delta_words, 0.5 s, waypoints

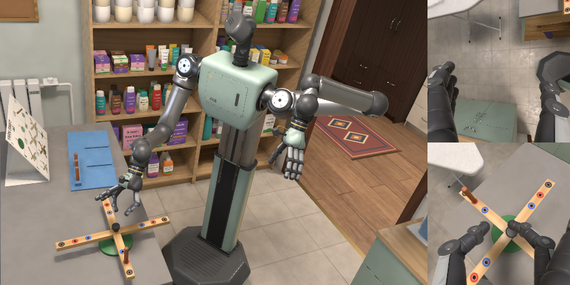R -203 1103 1094, -21 76 -61, -94 2 35, 27, tips 0 -23 145, 23 103 129, 0 22 146, -23 102 129. L 356 801 1079, -21 91 -36, -30 29 91, 126, tips 0 76 145, 23 -74 147, 0 -74 147, -23 -74 147. Base. Camera 2151, 8 56 83, 99 -14 0

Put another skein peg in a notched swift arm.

R left 78 up 9 away 187 tipaway 1 cw 16 open 1t500499500i500501499m500500500r500500500 L right 0 tipaway 0 B500500500
